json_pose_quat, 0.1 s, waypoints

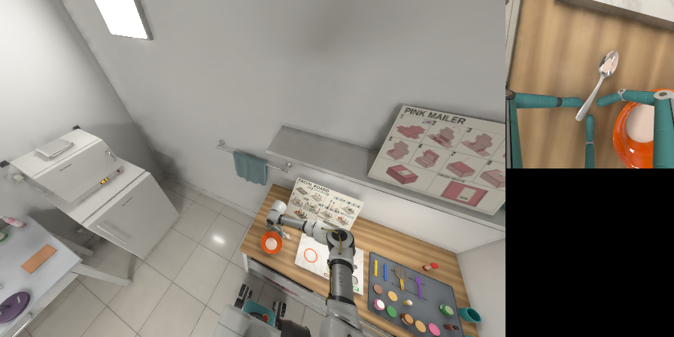R 549 28 -16, -4 -12 -99, -93 36 -1, 28, tips 0 -20 167, 18 10 168, -18 10 168. Base. Camera 56 25 1163, 62 25 -75, 36 -93 0
{"arm": {"position": [0.549, 0.028, -0.016], "rotation": [0.049, 0.563, -0.824, 0.039], "gripper": 0.028, "thumb": [0.000, -0.020, 0.167], "index": [0.018, 0.010, 0.168], "middle": [-0.018, 0.010, 0.168]}, "base": [0.000, 0.000, 0.000]}

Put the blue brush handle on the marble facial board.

{"arm": {"position": [0.548, 0.015, 0.026], "rotation": [0.048, 0.567, -0.822, 0.038], "thumb": [0.000, -0.021, 0.168], "index": [0.017, 0.010, 0.168], "middle": [-0.019, 0.011, 0.168]}}
